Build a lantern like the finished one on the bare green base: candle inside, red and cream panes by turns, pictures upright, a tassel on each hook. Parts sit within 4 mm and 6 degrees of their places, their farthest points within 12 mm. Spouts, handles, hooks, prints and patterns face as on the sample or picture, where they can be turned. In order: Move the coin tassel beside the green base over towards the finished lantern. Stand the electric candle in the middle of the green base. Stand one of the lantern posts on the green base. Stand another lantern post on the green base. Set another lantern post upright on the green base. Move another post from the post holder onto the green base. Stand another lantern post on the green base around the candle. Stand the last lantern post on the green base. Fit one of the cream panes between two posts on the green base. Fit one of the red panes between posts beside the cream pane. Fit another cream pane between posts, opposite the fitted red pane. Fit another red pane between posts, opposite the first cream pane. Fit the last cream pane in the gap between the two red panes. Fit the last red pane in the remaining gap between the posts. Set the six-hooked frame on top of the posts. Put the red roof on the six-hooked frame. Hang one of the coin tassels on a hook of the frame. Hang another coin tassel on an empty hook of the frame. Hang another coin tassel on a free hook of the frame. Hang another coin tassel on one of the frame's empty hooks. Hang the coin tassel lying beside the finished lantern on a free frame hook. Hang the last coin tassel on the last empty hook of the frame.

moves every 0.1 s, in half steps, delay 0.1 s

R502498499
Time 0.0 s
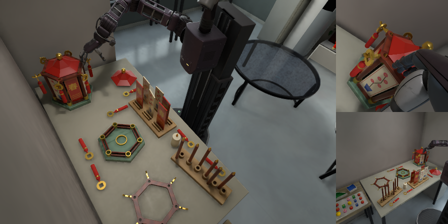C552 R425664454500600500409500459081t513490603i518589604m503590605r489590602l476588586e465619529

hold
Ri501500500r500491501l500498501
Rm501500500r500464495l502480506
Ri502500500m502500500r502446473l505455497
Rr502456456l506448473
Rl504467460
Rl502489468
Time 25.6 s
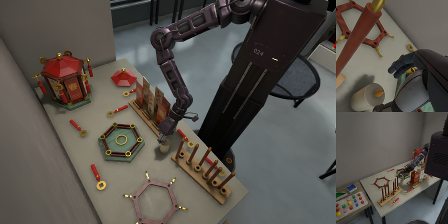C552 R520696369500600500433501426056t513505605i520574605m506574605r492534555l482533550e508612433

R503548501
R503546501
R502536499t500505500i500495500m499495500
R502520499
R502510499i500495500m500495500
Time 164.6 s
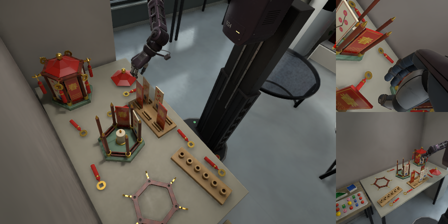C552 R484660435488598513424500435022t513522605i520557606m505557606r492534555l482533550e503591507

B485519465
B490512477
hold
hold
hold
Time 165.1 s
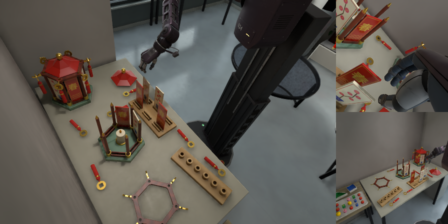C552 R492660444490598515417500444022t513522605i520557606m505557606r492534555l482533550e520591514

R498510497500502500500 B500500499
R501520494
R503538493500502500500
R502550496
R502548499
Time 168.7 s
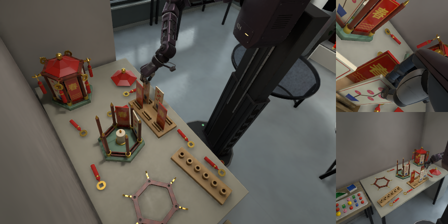C552 R492680443491599514416500445001t513531605i520544606m505545606r492533549l482533544e522603508

Rr499501499l500501499
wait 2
R503486498
R503472498r500501499l500501500
R502446499
R502426499
R502410499e488446522
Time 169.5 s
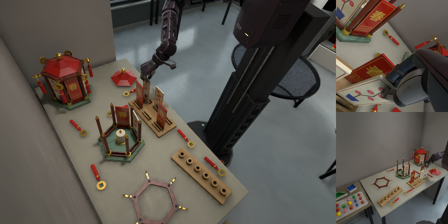C552 R492677443491599514416500445001t513531605i520544606m505545606r491535548l482534543e521600509

R503408498500498500500e488442518
R501408497e491446516
R501406494e492446510
R497404488500498500500
R494406480500496500500
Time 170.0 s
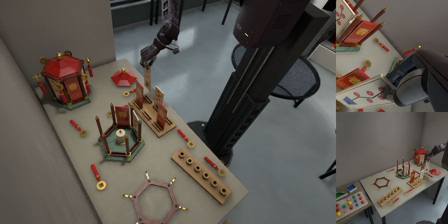C552 R492653443490599514417500444001t513531605i520544606m505545606r491535547l482535543e519587514

R487410470502492499500
R483412461502488499500
R476414446501486502500e484446465
R469418436501484502500
R469430432500482500500
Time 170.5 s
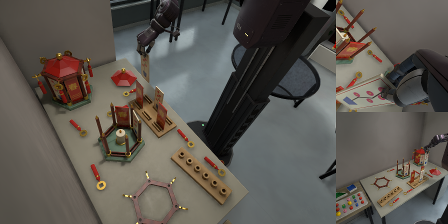C552 R489633436490599514421500439001t513531604i520544606m505545606r491535547l482535543e516574510

R471442435500482500500
R477458451500486500500
R485474467500490500500
R494488484
hold
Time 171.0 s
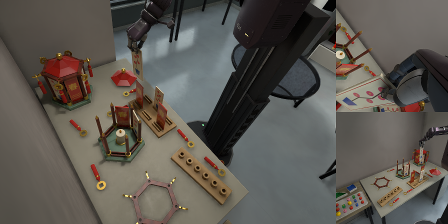C552 R481618421488598513430501429001t513531604i520544606m505545606r491535547l482535543e513567499

hold
hold
Ri498493497r500501499
hold
hold
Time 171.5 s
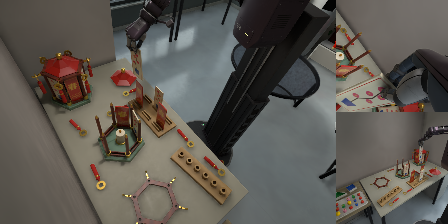C552 R480617421488598512431500428001t513531605i520544606m505545606r491535547l482535543e513567499

R503500498
hold
hold
R503498498501500502500
hold
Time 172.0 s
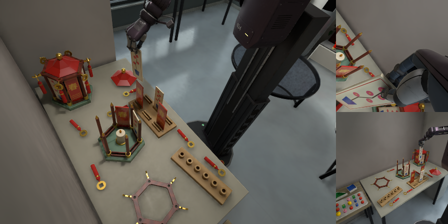C552 R480618421488598512431500428001t513531605i520544606m505545606r492536547l482535543e513567499

B501499503
B505495511
B511488524
B517481537
B523475549
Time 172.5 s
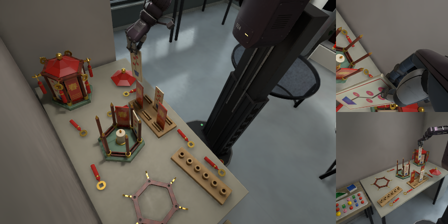C552 R480617418486598512433500426001t513531605i520544606m505545606r492536547l482535543e509567497

B528470558
B532466566
B535464572
B538462577
B539461580
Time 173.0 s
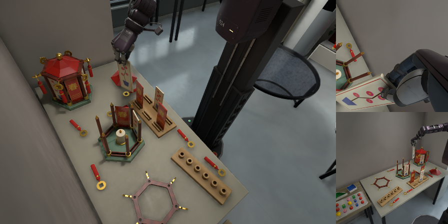C552 R470617399484598509450500413001t513531605i520544606m505545606r492536547l482535543e483567482

B539461579
B538462577
B535464571
B531468565
B527472557
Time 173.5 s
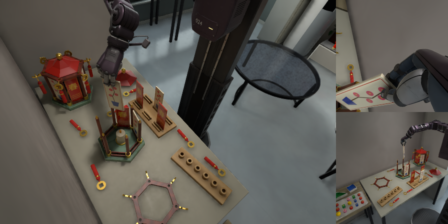C552 R465618371483598505477500403001t513531605i520544606m505545606r492536547l482535543e454567454

B522477547
B517481536
B511488523
B505495510
hold
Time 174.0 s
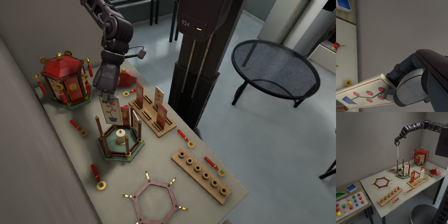C552 R466618354482598502492501400001t513531605i520544606m505545606r492536547l482535543e442567435

hold
hold
hold
hold
hold
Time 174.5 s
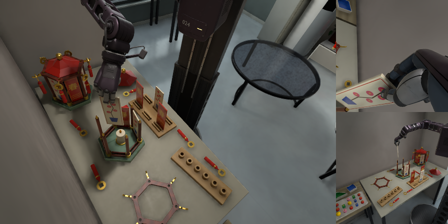C552 R467617354482598502493500400001t513531605i520544606m505545606r492536547l482535543e442567435

hold
hold
R504510502
R503524501
R501550502
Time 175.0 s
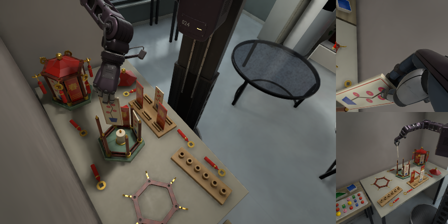C552 R466618354482598502493500400001t513531605i520544606m505545606r492536547l482535543e442567435

R503572501
R504594502
R504604502e507556493
R504606502
R504606502
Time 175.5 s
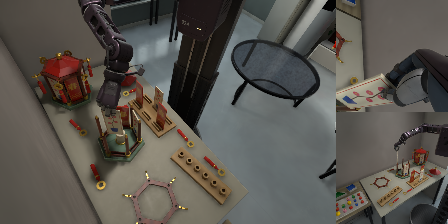C552 R466637354482598502493501400001t513531605i520544606m505545606r492536547l482535543e442578434

R506608501
R504606502
R504596502e520552494
R503580501
R503554501
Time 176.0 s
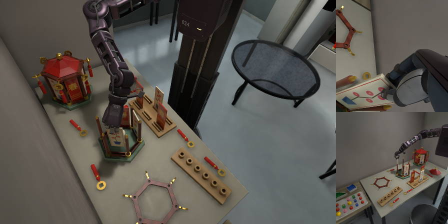C552 R466664355482598502493501400001t513531605i520544606m505545606r492536547l482535543e447594432

R504536502500500500500
R503516501
hold
hold
hold
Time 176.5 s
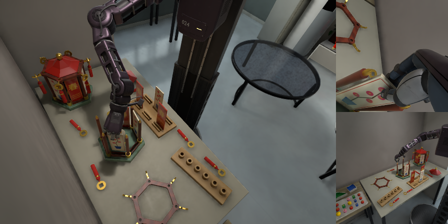C552 R466672355482598502493501400001t513531605i520544606m505545606r492536547l482535543e449599432

hold
hold
hold
R501496502
hold
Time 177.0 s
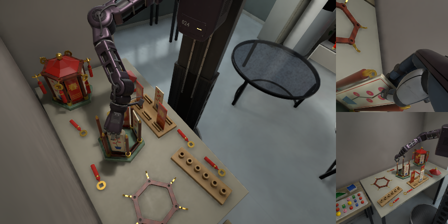C552 R466672355482598502493501400001t513531605i520544606m505545606r492536547l482535543e449599432

hold
hold
hold
R502500496498500501500
R503500493497498502500
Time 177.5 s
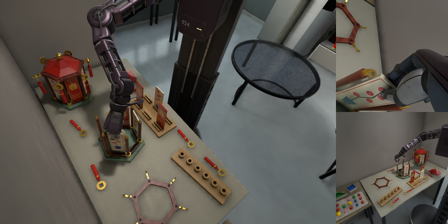C552 R466672355482598502493501400001t513531605i520544606m505545606r492536547l482535543e449599432

R503502491
R503500491497496502500
R503500493
R502502499
R501506502
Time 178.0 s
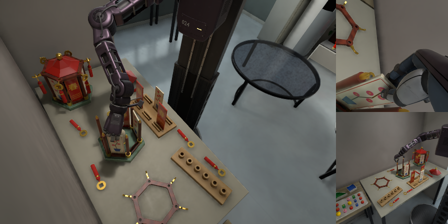C552 R466672353481598499495498400001t513531605i520544606m505545606r492536547l482535543e450599431

R503508501
R503508501
R503508501
R503508501
R503510501
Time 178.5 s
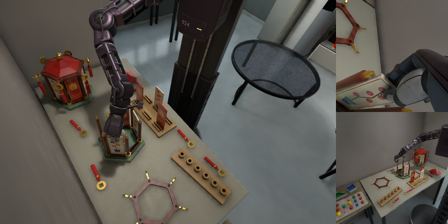C552 R466675353481598499495498400001t513531605i520544606m505545606r492536547l482535543e450601431

R504510502
R505510504
R504508507
R503506508
R503506508
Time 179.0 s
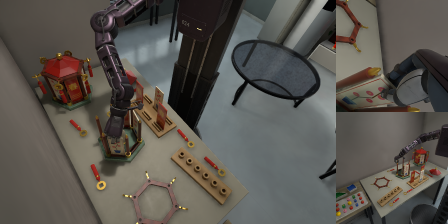C552 R466677353481598499495498400001t513531605i520544606m505545606r492536547l482535543e451603431

R503508508
R503508508
R503506505
hold
hold
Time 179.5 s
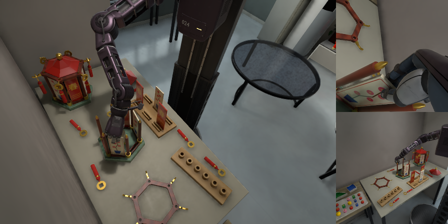C552 R466679355481598499495498400001t513531605i520544606m505545606r492536547l482535543e451604432

hold
R502498503
Rt501509497i499495498m500496497
R502498503t500503499i500498499m500498499
Rt500499500i500501500m500501500
Rt500497500i500503500m500503500
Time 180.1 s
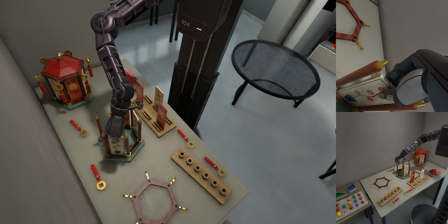C552 R466679355481598499495498400001t513531605i520544606m505545605r492536547l482535543e451604433

Rt500496500i500505500m500505500
Rt500496500i500504500
Rt500499500i500505500m500504500r500499502l500500501
Rr500499503l501498503
Ri500502500m500501500r500498506l500498505
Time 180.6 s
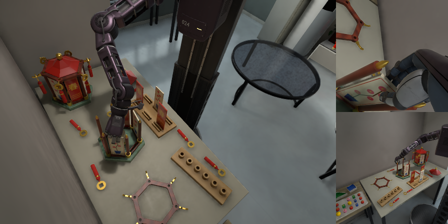C552 R466679355481598499495498400011t512526605i520550606m505550606r492536547l482535543e451604433

R503496501t500501500r500500504l500499503
R503490501r500500502
R501486502i500499500r500500502l501500501
R501486502
R503486501l500500501
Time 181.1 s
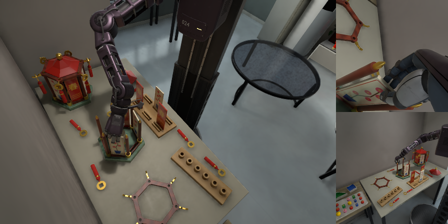C552 R466678355481598499495498400011t513527605i520551606m505551606r492534553l482533548e450603433

R504484499r500500502l500500501
R504480499l500500502
R503478501
R503476501
R501478502e493482497
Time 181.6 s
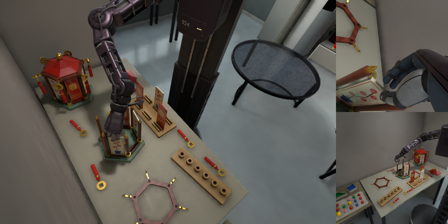C552 R466673355481598499495498400011t513527605i520551606m505551606r492534555l482533550e449601433

R503486501
hold
hold
hold
R501496512500502500500t500495500i500506500m500505500
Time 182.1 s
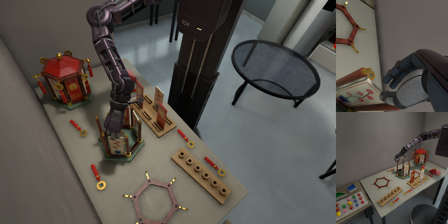C552 R466671355481598499495498400011t513527605i520551606m505551606r492534555l482533550e448599433

R498494526
R490490550500504500500t500495500
R485486571502506499500
R480482588502508499500
R479480598502510499500
